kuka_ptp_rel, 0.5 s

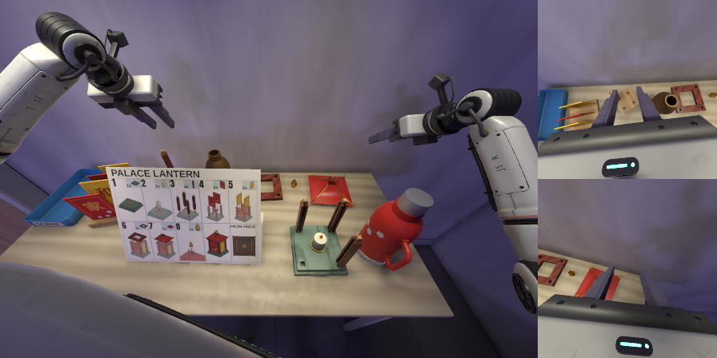R joints 62 19 -29 68 -136 74 -5, 743 -169 264, 64 31 -71, 43 -90 0, 60. L joints 52 72 -26 106 -119 95 43, 520 489 321, 52 22 -83, 40 -92 1, 42. Torso joints 395. Base. Camera 147 26 586, 67 22 -71, 31 -95 0

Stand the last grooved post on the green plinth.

R: PTP_REL {A1 -0.01, A2 0.01, A3 -0.01, A4 0.08, A5 -0.02, A6 0.03, A7 0.05}
L: PTP_REL {A1 -4.97, A2 -2.51, A3 -4.04, A4 -6.62, A5 -11.80, A6 -1.46, A7 15.13}
